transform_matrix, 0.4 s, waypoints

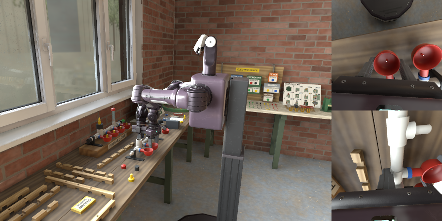R 514 -82 48, 1 26 -96, -100 0 -1, 0. L 405 -79 51, -1 0 -100, 27 96 0, 58. Base. Camera -122 1257 692, 31 -91 -27, -95 -32 2
right matrix: 0.004 -1.000 0.010 0.514 -0.964 -0.001 0.265 -0.082 -0.265 -0.011 -0.964 0.048; gripper: 0.000
left matrix: -0.964 0.266 -0.008 0.405 0.266 0.964 0.003 -0.079 0.009 0.000 -1.000 0.051; gripper: 0.058
base: 0.000 0.000 0.000

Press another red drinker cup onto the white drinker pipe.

right matrix: 0.007 -1.000 -0.001 0.511 -0.965 -0.007 0.264 -0.082 -0.264 -0.001 -0.965 0.048; gripper: 0.001
left matrix: -0.965 0.262 0.006 0.407 0.262 0.965 0.003 -0.080 -0.005 0.005 -1.000 0.052; gripper: 0.073
